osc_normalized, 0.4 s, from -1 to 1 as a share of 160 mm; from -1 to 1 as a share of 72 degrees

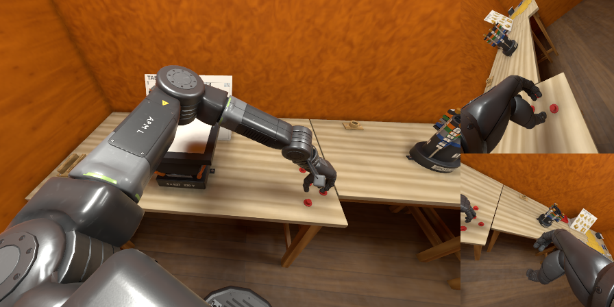R 416 -319 1140, 0 0 -100, 100 0 0, 50, tips 15 14 125, 24 79 125, 6 79 125, -10 40 66, -21 39 60. L 503 -22 894, -1 0 -100, -61 79 1, 33, tips 15 -23 124, 24 -71 126, 6 -71 125, -10 -40 66, -21 -39 60. Base. Head 30 43. Camera 80 39 1395, 60 37 -71, 50 -86 -2

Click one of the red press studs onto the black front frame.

[-0.001, 0.002, 0.001, 0.000, 0.000, 0.000, -0.05, 0.000, 0.000, 0.000, 0.000, 0.000, 0.000, 0.000, 0.000, 0.000, 0.000, 0.000, 0.000, 0.000, 0.000, 0.000, 0.000, -0.031, -0.200, -0.003, 0.001, -0.031, 0.31, 0.000, 0.000, 0.000, 0.000, 0.000, 0.000, 0.000, 0.000, 0.000, 0.000, 0.000, 0.000, 0.000, 0.000, 0.000, 0.000, 0.000, 0.000, 0.000, 0.000]
